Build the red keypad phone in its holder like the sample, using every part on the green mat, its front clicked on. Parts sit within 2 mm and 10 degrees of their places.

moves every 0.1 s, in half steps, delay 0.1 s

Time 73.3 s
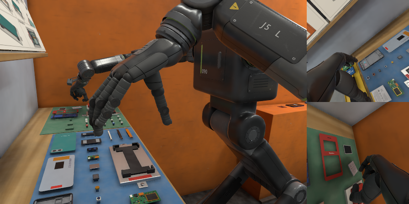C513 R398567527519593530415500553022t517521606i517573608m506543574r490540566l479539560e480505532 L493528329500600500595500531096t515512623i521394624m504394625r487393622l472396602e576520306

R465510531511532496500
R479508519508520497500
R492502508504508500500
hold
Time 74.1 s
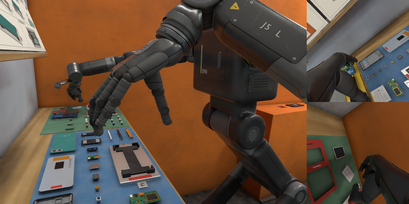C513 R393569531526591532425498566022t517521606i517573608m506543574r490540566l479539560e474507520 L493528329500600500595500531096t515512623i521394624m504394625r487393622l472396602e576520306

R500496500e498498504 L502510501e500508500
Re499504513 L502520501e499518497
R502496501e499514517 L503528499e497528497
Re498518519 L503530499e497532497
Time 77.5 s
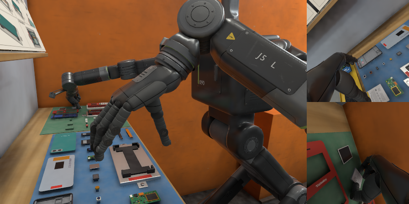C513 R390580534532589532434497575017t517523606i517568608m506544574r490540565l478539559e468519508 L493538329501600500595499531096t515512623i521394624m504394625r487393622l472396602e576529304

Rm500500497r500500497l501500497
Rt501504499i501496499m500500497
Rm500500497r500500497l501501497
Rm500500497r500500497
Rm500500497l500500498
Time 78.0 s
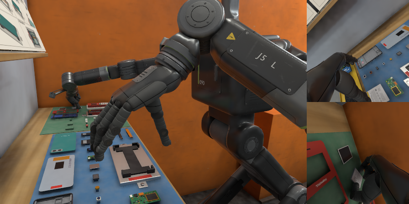C513 R390580534532589532434497575017t517524607i517568608m506544569r490540561l479540555e468519508 L493538329500600500595499531096t515512623i521394624m504394625r487393622l472396602e576529304

Rt500503499i500495498m500500497r500501497l500500498
R502498501m500500497l500501498
R502492501
R502482501i501495498m500501498r500501499l500501499
R502474501
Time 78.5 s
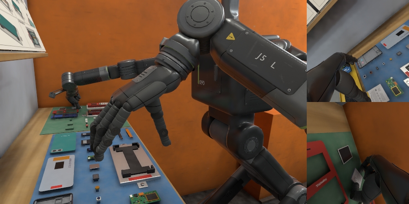C513 R390579534532589532434497575017t517524607i517568608m506544565r490541559l479541553e468518509 L493538329501600500595499531096t515512623i521394624m504394625r487393622l472396602e576529304

R502470501
R503474497500494500500
R504478491500486500500
R503480482500476500500
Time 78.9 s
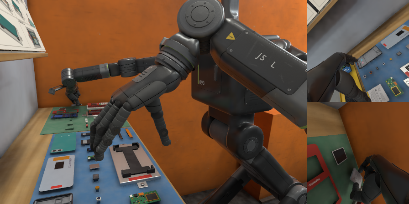C513 R390574534531589533432497573017t517524607i517568608m506545564r490542558l478541553e470516514 L493538329500600500595499531096t515512623i521394624m504394625r487393622l472396602e576529304

R505480469500468500500
R506482461500464500500
R506486457500462500500
R505488454500460500500e514486534
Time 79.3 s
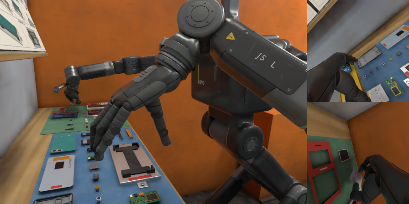C513 R390571527523589540417496556017t517524607i517568608m506545564r490542558l478541553e473513524 L493538329501600500595499531096t515512623i521394624m504394625r487393622l472396602e576529304

R505490454500460500500e513486530
R505492454498460499500e512490527
R506494455498460499500
R506494455500462500500
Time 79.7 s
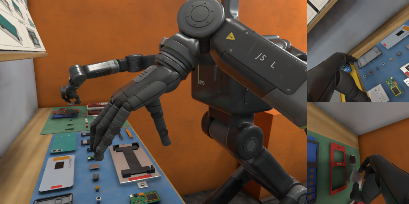C513 R390569519512589544406496533017t517524607i517568608m506545564r490542558l478541553e475511529 L493538329500600500595499531096t515512623i521394624m504394625r487393622l472396602e576529304

R506494455500460500500t500504499i500496499r500501499l500500499
R505496454498460499500i500498500
R506498457498460499500t500500501i500500502m500499510r500498508l501498507
R506498455500460500500t500503501i500497502
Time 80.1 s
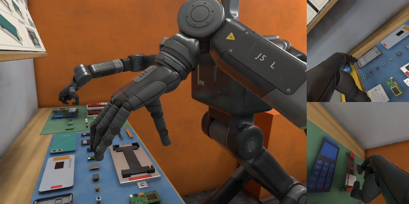C513 R391569508498589546400497502009t517529606i518562606m506544565r490542558l478541552e479511534 L493538329500600500595499531096t515512623i521394624m504394625r487393622l472396602e576530304

R505498459500464500500t500504501i500496501
R503498473500476500500t501505500i501495500
Rt501504500i501495500
Ri500495500
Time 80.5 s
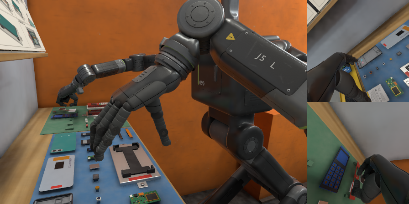C513 R391569501488589545402497480003t517533607i519558608m506543574r490540566l479539559e480511535 L493538329501600500595499531096t515512623i521394624m504394625r487393622l472396602e576530304

R502498501500500500500t500502500i500495500
Rt500503500i501495500
Rt500503500
Rt500504499i500498499
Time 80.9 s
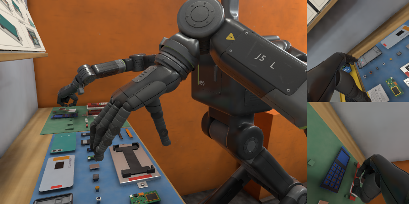C513 R391569501488589545402497480000t518536607i519552608m506544574r490540566l479539560e480511535 L493538329501600500595499531096t515512623i521394624m504394625r487393622l472396602e576530304

Rt500504499
Rt500504500
Rt500504500
Rt500501499i500498499
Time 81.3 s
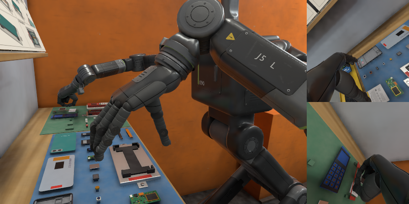C513 R391569501488589545402497480000t518540607i519552608m506544574r490540566l479539560e479511535 L493538329501600500595499531096t515512623i521394624m504394625r487393622l472396602e576530304

Rt500502498i501496498m500500497r500500498l500500498
Rr500500497
Rm500500497r500500497l500500497
Rm500500497r500501498
Rm500500497r500501498l500501498
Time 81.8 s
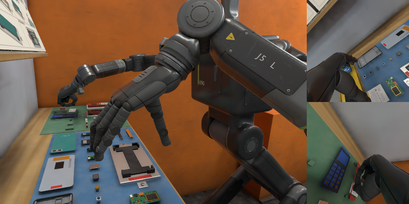C513 R391569501488589545402497480000t517540606i520551608m506544570r490540562l479539556e479511535 L493538329501600500595499531096t515512623i521394624m504394625r487393622l472396602e576530304

R503492508t500500499i500500499m500500499l500501499
R501484522t500493501i499509500m500500502r500500501l500500501
R502480546t499487499i497519500m500499504r500499503
R502484571t499483501i497520501l500500503
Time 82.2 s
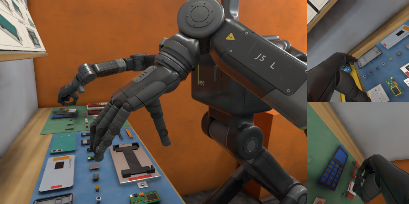C513 R391567506488589545402497480004t517533606i518560608m507543571r490541563l478539557e481510538 L493538329500600500595499531096t515512623i521394624m504394625r487393622l472396602e576530304

R502494581i498512500m500500502r500500502l500500502
R502504581m500501502r500500502l500500502
R502512566t500498500
R502516546
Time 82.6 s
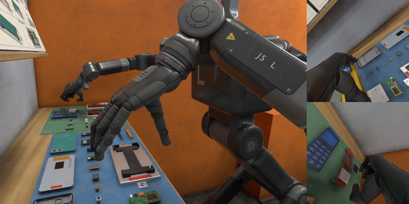C513 R391567522488589545402497480022t516521607i517572608m506544574r490540566l478539559e487510545 L493538329500600500595499531096t515512623i521394624m504394625r487393622l472396602e576530304

R501514522
R502506510
hold
hold
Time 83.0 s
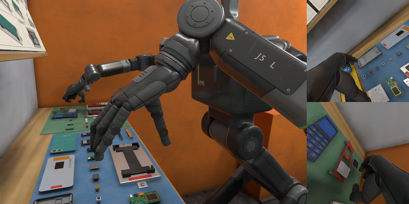C513 R391570525488589545402497480022t517521607i517572608m506544574r490540566l478539559e488511546 L493538329501600500595499531096t515512623i521394624m504394625r487393622l472396602e576530304

hold
R498500495485498496500i500501500
R494504489471496492500
R492506488464494489500
R493508486462494488500
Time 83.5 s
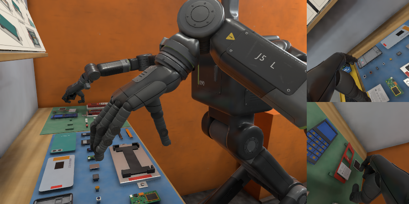C513 R390571523491594533402498479022t517521607i517573608m506544574r490540566l478539559e488511546 L493538329500600500595499531096t515512623i521394624m504394625r487393622l472396602e576530304

R493504486462494488500e494500493
R495504487465494489500
R495500491478496495500
R499500497490500498500
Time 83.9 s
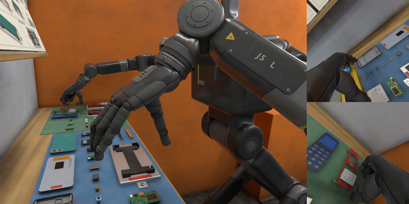C513 R389572520498599510403500475022t517521607i517573608m506544574r490540566l478539559e487511544 L493538329500600500595499531096t515512623i521394624m504394625r487393622l472396602e576530304

hold
R504498500500500500500
hold
hold
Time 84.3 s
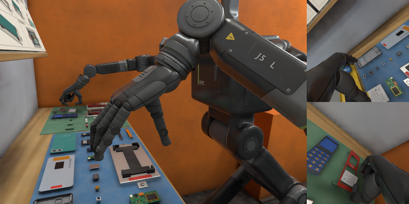C513 R389573519499600506403500475022t517521607i517573608m506544574r490540566l478539559e487512544 L493538329501600500595499531096t515512623i521394624m504394625r487393622l472396602e576530304

R502518501
R502534501
R503534499
R501518498499498502500
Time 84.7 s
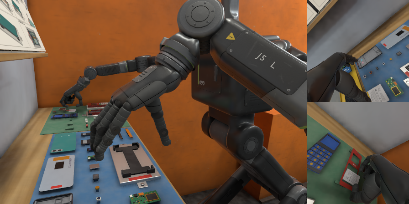C513 R389577519499600506403501475022t517521607i517573608m506544574r490540566l478539559e486514544 L493538329500600500595499531096t515512623i521394624m504394625r487393622l472396602e576530304

R501508498
R503502499
R503502499
Rt500499500
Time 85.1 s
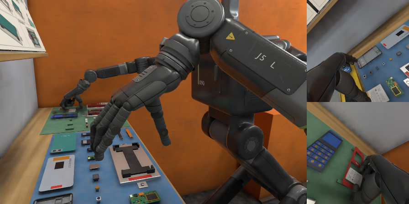C513 R389579519498600505404500474022t516521606i517573608m506544574r490540566l478539559e486515543 L493538329500600500595500531096t515512623i521394624m504394625r487393622l472396602e576530304

Rt501503500i500497500
Rt501505500i500495500
Ri501495500
Ri501495500
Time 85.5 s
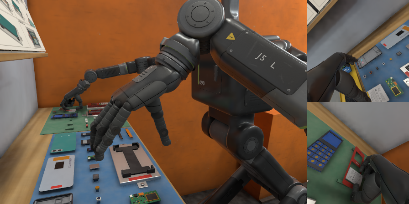C513 R389579519498600505404500474018t516524606i517570608m506544574r490540566l478539559e486515543 L493538329500600500595500531096t515512623i521394624m504394625r487393622l472396602e576530304

Ri501495500
Ri500495500
Rt501503501i500495500
Rt501504501i500501500
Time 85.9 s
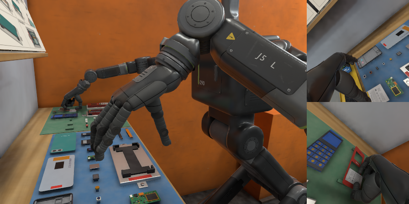C513 R389579519498600505404500474013t516526606i518564608m507544574r490540566l478539559e486515543 L493538329500600500595499531096t515512623i521394624m504394625r487393622l472396602e576530304

Rt501504500i500501500
Rt501504500
Rt501504500
hold
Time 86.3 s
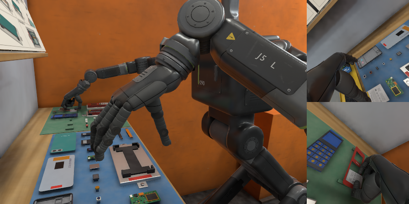C513 R389580519498600505404500474009t517530606i518564608m507544574r490540566l478539559e486515543 L493538329500600500595499531096t515512623i521394624m504394625r487393622l472396602e576530304

Rt501503500
Rt500502500
Rt500502500
Rt500502500
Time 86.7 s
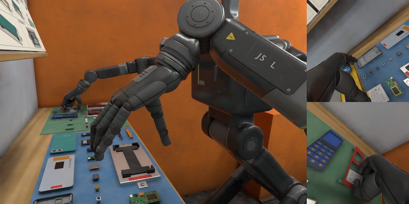C513 R389580519498600505404500474005t518534606i518564608m507544574r490540566l478539559e486515543 L493538329500600500595499531096t515512623i521394624m504394625r487393622l472396602e576530304

hold
Rt500502500
hold
hold
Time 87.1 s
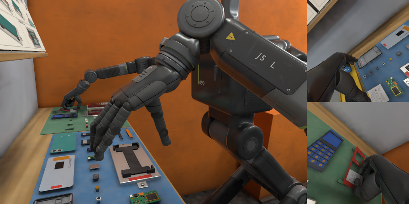C513 R389580519498600505404500474003t518536606i518565608m507544574r490540566l478539559e486515543 L493538329500600500595499531096t515512623i521394624m504394625r487393622l472396602e576530304

Rt500501500
Rt500497500i500499500
Rt500499499i500497499m500500498r500500499l501500499
Rt500501499i500496499m500500497r500500497l501500497
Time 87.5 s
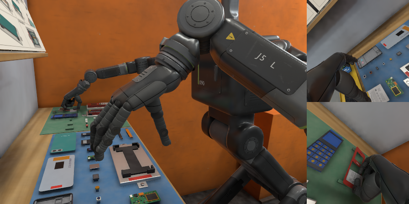C513 R389580519498600505404500474004t518535606i518564608m507544574r490540566l478539559e486515543 L493538329500600500595499531096t515512623i521394624m504394625r487393622l472396602e576530304

Rm500500497
Ri500497499m500500497r500500497l500500497
Rt500501499m500500497r500500497
Rm500500497l500500498
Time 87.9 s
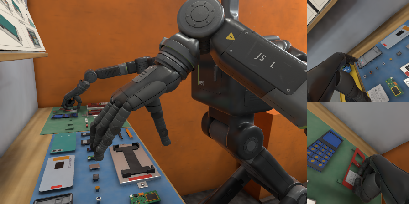C513 R389580519498600505404500474000t518537605i518561607m507544570r491540562l479539555e486515543 L493538329501600500595499531096t515512623i521394624m504394625r487393622l472396602e576530304

Rt500501500m500500497r500500497l500501498
Rm500500497r499501498l500501498
Rt500501500i500498500m500500497r499501498l500501498
Rm500501498
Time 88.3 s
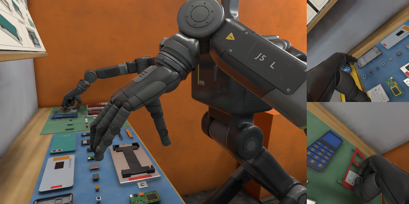C513 R389580519498600505404500474000t518538605i518560607m507544566r490541559l478541553e486515543 L493538329501600500595499531096t515512623i521394624m504394625r487393622l472396602e576530304

Rt500499500i500499500
R502498501t499492504i499505501m500499504r500500502l500500502
R504496502t499485502i498512501m500500506r500499506l501499505
R502492501t499484501i498513501m500500506l500499504
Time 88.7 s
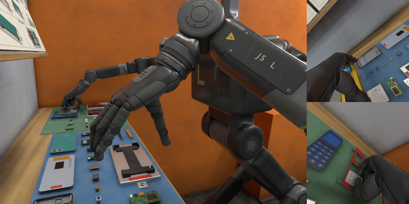C513 R389580519498600505404500474005t517534607i518563607m507544567r490541560l478541554e486515543 L493538329501600500595499531096t515512623i521394624m504394625r487393622l472396602e576530304

R502488501t499489499m500500506r500500504
R501484498t500493500r500500502l500500502
R501484503503498503500t500498500r500500502
R503486508508496506500
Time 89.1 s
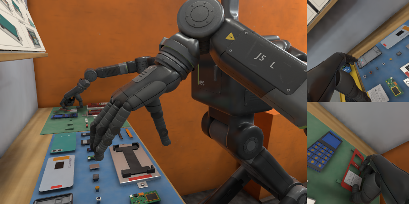C513 R389578519498600506404499473025t517519606i516574608m507544574r490540565l478540558e487514544 L493538329501600500595499531096t515512623i521394624m504394625r487393622l472396602e576530304

R505488513514492508500l500500501
R506488516516490509500
R506490511512492507500
Rl501499501
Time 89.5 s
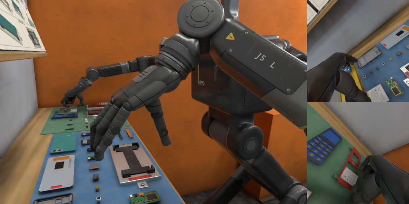C513 R389576522492599515405497468024t516520606i516574608m507544574r490540566l478540559e489513546 L493538329500600500595499531096t515512623i521394624m504394625r487393622l472396602e576530304

R502496501
hold
hold
R502506501500506500500
R502514501500510500500
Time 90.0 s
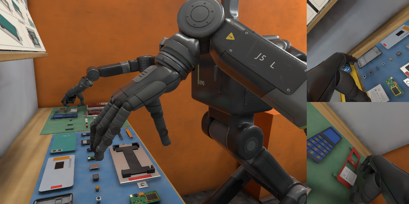C513 R389576523491598516405497468024t516520606i516574608m507544574r490540566l479539560e489513546 L493538329500600500595499531096t515512623i521394624m504394625r487393622l472396602e576530304

R502518501500508500500
R500514500
R502508501
R503502499
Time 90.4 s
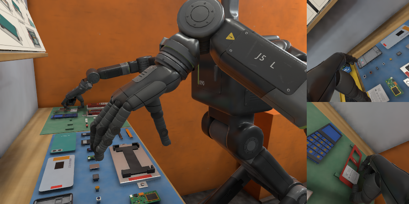C513 R389579523492598516404497472024t516520606i516574608m507544574r490540566l479539560e489514546 L493538329501600500595499531096t515512623i521394624m504394625r487393622l472396602e576530304

hold
hold
Rt501504500i501495500
hold
Rt500503500i500495500
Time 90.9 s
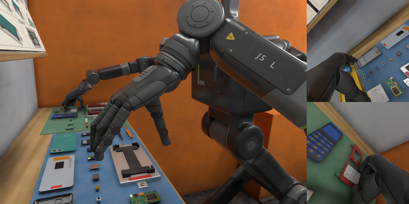C513 R389580523492598516404497472019t517522606i517570608m507544574r490540566l479539560e489514546 L493538329500600500595499531096t515512623i521394624m504394625r487393622l472396602e576530304

Rt500503500i500495500
R502498501i501495500
Rt500499499i500499499
Rt500502499i501497498m500500498r500501498l500501498
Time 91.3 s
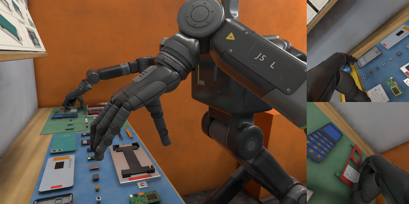C513 R389580523492598516404497472018t517523607i517568608m507544574r490540566l479539560e489514546 L493538329500600500595499531096t515512623i521394624m504394625r487393622l472396602e576530304

Rt500503499i501496498m500500497r500500497l501500497
Rt500504499m500500497r500500497l501500497
Ri500495498m500500497r500500497l500500497
Rm500500497r500500497
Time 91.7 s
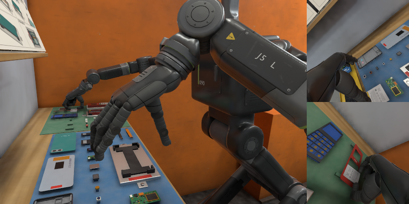C513 R389580523492598516404497472017t517524607i517568608m507544571r490540563l479539556e489514546 L493538329500600500595499531096t515512623i521394624m504394625r487393622l472396602e576530304

Rm500500497r500500497l500500498
Rm500500497r500500497l501501498
hold
R499496497m500500497r500501498l500501498
R498494499
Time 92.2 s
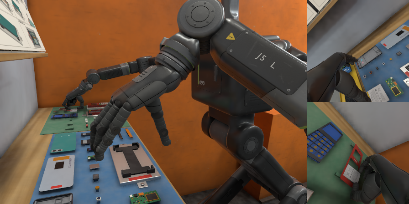C513 R389580523492598516404497472017t517524607i517568608m507544567r490540559l479540553e489514546 L493538329500600500595499531096t515512623i521394624m504394625r487393622l472396602e576530304

R495492507498498499500
R496490515498496499500m500501499r500502499
R493488521496496498500
R490490522496496498500
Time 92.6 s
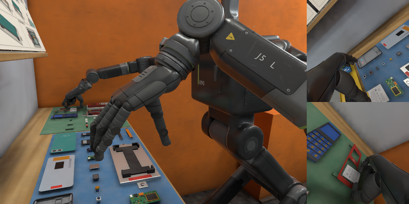C513 R388578525493599515405497470017t517524607i517568608m507545564r490542557l479541552e488514545 L493538329501600500595499531096t515512623i521394624m504394625r487393622l472396602e576530304

R488492523496494498500
R489496521
R494498515497498501500e493496495
hold
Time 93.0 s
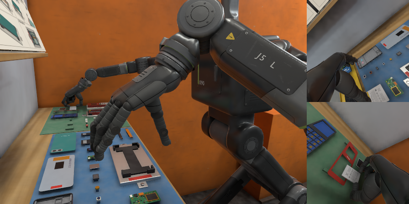C513 R386578529493599513405498468017t517524607i517568608m507545564r490542557l479541552e487515543 L493538329500600500595499531096t515512623i521394624m504394625r487393622l472396602e576530304

hold
hold
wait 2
R503496499
R504494500
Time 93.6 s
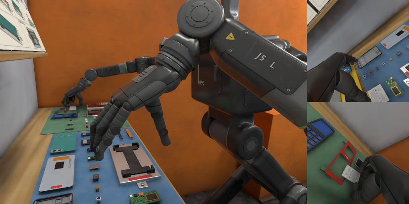C513 R386578529493599512405497467017t517524607i517568608m507545564r490542557l479541552e487514544 L493538329501600500595499531096t515512623i521394624m504394625r487393622l472396602e576530304

hold
R502496501
hold
hold
R500500500500498500500
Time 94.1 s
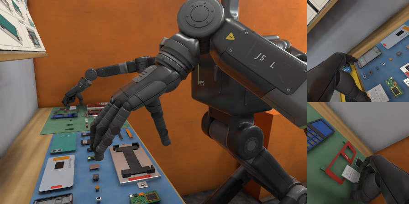C513 R386577530493599512405497467017t517524607i517568608m507545564r490542557l479541552e487514544 L493538329501600500595499531096t515512623i521394624m504394625r487393622l472396602e576530304

R499504502
R501506503
R501506503
R502506501
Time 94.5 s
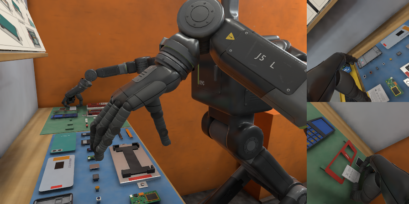C513 R385579530493599512406497467017t517524607i517568608m507545564r490542557l479541552e486515543 L493538329501600500595499531096t515512623i521394624m504394625r487393622l472396602e576530304

R501504498t500502499i501496499
Rt500501500i500499500
R503498499t500499500i500501500
Rt500498500i500502500
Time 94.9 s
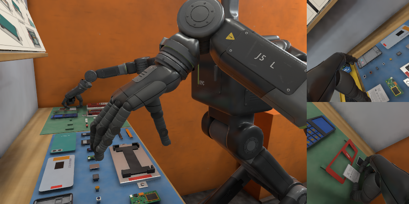C513 R385580530493599512406497467018t517524607i517568608m507545564r490542557l479541552e486515543 L493538329501600500595499531096t515512623i521394624m504394625r487393622l472396602e576530304

R502498501t500497500i500503500
Rt499496500i499505500m500499503r500499502l500500502
Rm500499506l501498503
Rm500500506r500498506l500499505
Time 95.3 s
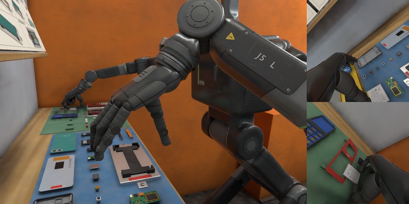C513 R385580530493599512406497467023t517520607i516573608m507544566r490542558l478540553e486515543 L493538329501600500595499531096t515512623i521394624m504394625r487393622l472396602e576530304

Ri500501499m500500506
Rr500500504l500500503
Rr500500502
Rm499500501r500500502l500500502
hold
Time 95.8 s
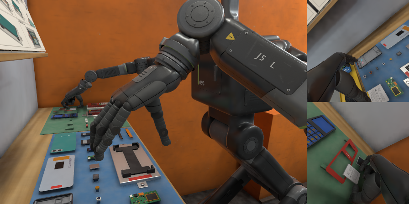C513 R385580530493599512406497467025t516519607i516574607m506544574r490540565l478539559e486515543 L493538329501600500595499531096t515512623i521394624m504394625r487393622l472396602e576530304

Rm500500501
R503492499
R503484499
R503480497496504498500t499496501i499504501
R506480492490512493500
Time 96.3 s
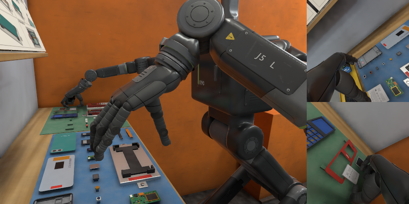C513 R386578530493599511405497468026t516518607i516575608m506544574r490540566l478539560e487514543 L493538329501600500595499531096t515512623i521394624m504394625r487393622l472396602e576530304

R507480488486518492500
R506480485483520493500t500499500
R506480487483522493500
R507480488484522491500
